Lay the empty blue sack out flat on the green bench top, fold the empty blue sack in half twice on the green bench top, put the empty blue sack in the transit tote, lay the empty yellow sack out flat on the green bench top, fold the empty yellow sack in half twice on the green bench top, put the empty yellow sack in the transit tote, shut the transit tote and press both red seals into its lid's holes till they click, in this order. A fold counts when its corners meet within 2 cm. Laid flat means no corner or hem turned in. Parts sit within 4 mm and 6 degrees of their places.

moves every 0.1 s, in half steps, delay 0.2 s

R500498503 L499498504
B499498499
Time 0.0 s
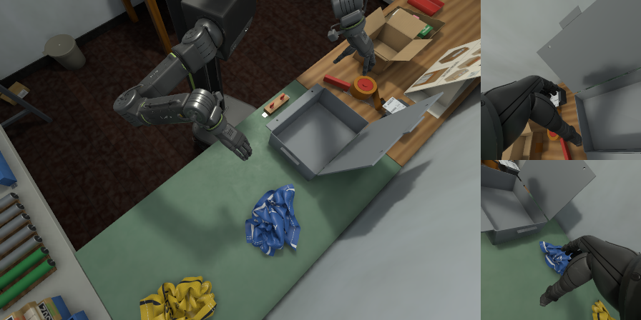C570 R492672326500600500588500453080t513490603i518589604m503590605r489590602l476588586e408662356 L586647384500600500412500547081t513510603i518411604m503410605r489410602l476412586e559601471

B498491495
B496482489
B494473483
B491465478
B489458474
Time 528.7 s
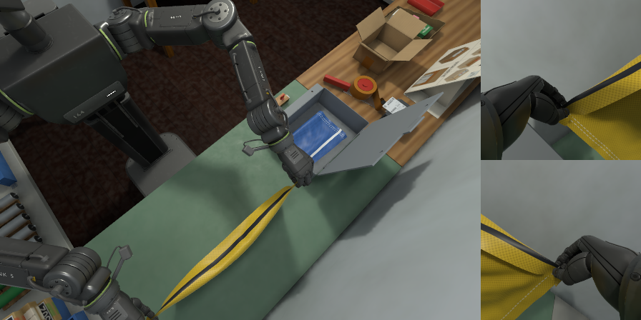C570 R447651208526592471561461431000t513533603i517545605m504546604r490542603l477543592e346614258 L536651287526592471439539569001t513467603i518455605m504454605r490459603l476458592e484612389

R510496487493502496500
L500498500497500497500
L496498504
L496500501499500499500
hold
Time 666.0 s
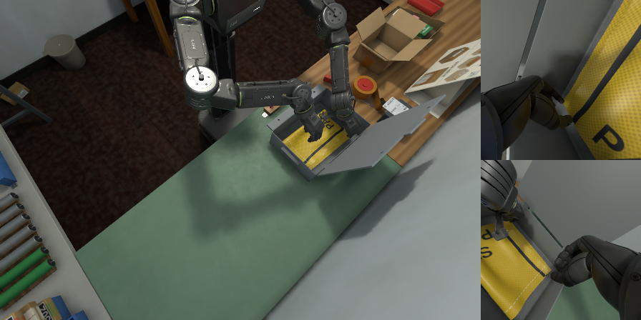C570 R561691347500600500578500438014t513526605i518553605m504553605r489553602l477554592e468633353 L614730367524594525447492584015t512480605i513441606m505463562r492466555l482468550e579656444

hold
hold
hold
Lt501500500
hold
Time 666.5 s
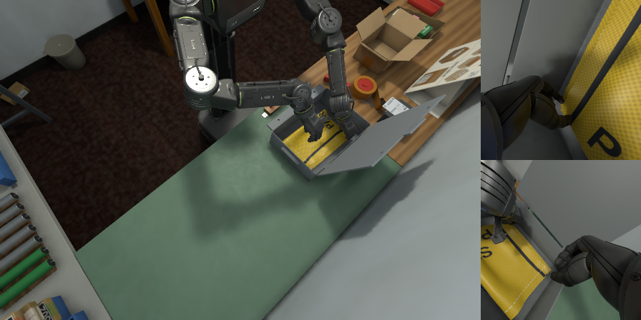C570 R561691347500600500578500438014t513526605i518553605m504553605r489553602l477554592e468633353 L614733366525594525448491585015t512480605i513442606m505463562r492466555l482468550e576658443

L499498504t501498500i500503500
L501498501506500503500t500494500i500506500
L503500500510500507500
L499500501510500507500t500498499i500504499
L497500506507500504500t501486496i502514495m500500499r500500499l501499499
L494498509t503478492i504522491m500500497r500500498l501500498
Lt503479493
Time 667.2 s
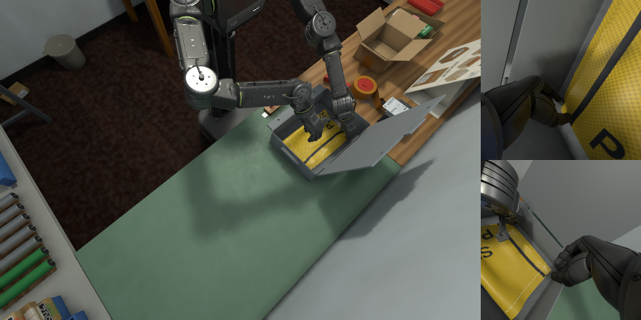C570 R561691347500600500578500438014t513526605i518553605m504553605r489553602l477554592e468633353 L615733366523593527448488585009t512476605i513447606m505463562r492466555l482468550e568659438

Lt502485495i502513495m500500497r500500498l501500498
Lt502488496i501507497m500500497r500500498l501500498
Lt502492498i501504499r500500498
Lt501495499i500502500m500500497r500500498l500500498
Lt502497500i500500501r500500498l500500498
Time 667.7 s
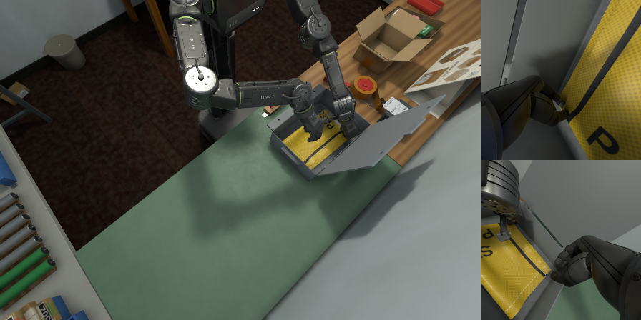C570 R561691347500600500578500438014t513526605i518553605m504553605r489553602l477554592e468633353 L614733366522593530448485584000t512469603i514457603m505463558r492466553l483467547e565659436

Lt501498500i499499501m500500498r500500498
Lt501499500r500499499l500499499
Lm500500501l500499500
L501496504497500497500t501500500i500499500m500500503r500500501l500499501e519500510
L500492506489500495500i500498501r500500502l500500502
L496490513480500492500t501501501m500500503r500501503l500500502
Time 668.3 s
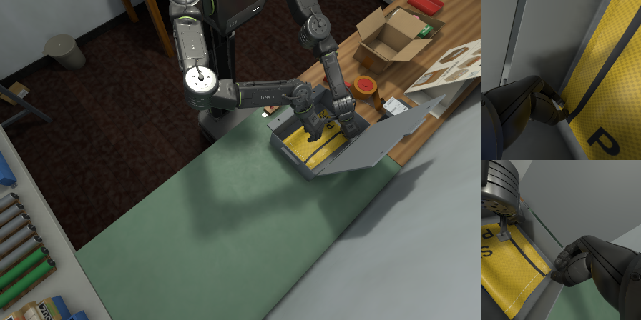C570 R561691347500600500578500438014t513526605i518553605m504553605r489553602l477554592e468633353 L614733366522593530448485584000t512469604i514456604m505463556r492465550l482466545e565659436

L492490520473500491500m500500503l500501502
L491490524467500488500r500500502l500501502
L492488517464500488500
L493490510464500488500i500501500m500500501
L499494504467498488500t500502500i499495500m500500502r500500502l500500502e522506526
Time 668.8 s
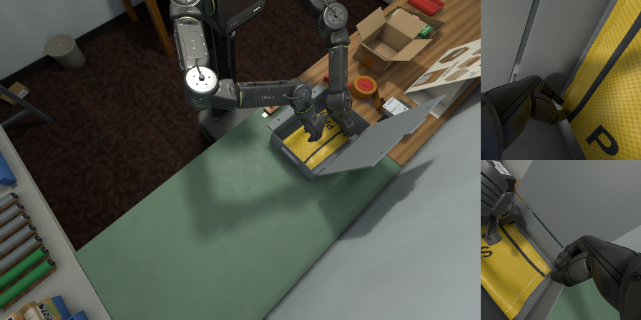C570 R561691347500600500578500438014t513526605i518553605m504553605r489553602l477554592e468633353 L614732367528595516448501585000t513470605i514453605m505463560r492466553l482467548e581656446

L501498501470498488500t500503500i499494500
L504500501472498489500
L503498500472500489500
L506498500472500489500
L506498500472498489500
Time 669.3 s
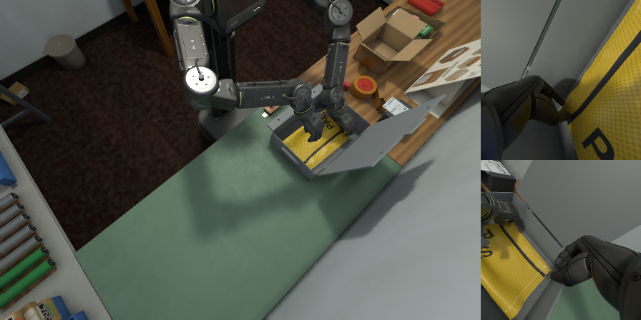C570 R561691346500600500578500438014t513526605i518553605m504553605r489553602l477554592e468633353 L614731367536593496448524582005t512473605i513448605m505463562r492466555l482467550e588657453

L503500500476498491500
L503500500481500493500
L501500501490500496500
hold
hold
